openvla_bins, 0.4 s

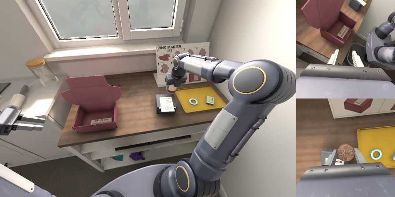R 152 -67 717, -4 47 88, 99 -13 11, 54. L -472 113 493, 70 29 65, 51 43 -75, 42. Base. Head -18 47. Camera 1356, 0 -68 -73

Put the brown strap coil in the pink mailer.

57 148 111 126 129 130 118 128 128 128 128 128 128 98 128 128 128 128 128
